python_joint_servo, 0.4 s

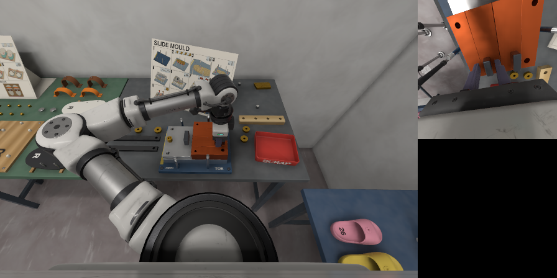R joints -60 91 87 131 -92 -92 20, 602 -35 102, 0 1 -100, 100 -2 0, 33. Torso joints 646. Base. Head 0 54. Camera 243 0 608, 58 0 -81, 0 -100 0
arm.servo_j([-1.043, 1.589, 1.522, 2.283, -1.612, -1.600, 0.349])
arm.gripper.move(0.033)
torso.move(0.646)
base.move(0.000, 0.000, 0.000)
head.move(0.001, 0.949)

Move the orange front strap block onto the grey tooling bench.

arm.servo_j([-1.043, 1.576, 1.544, 2.285, -1.587, -1.590, 0.348])
arm.gripper.move(0.000)
head.move(-0.001, 0.948)
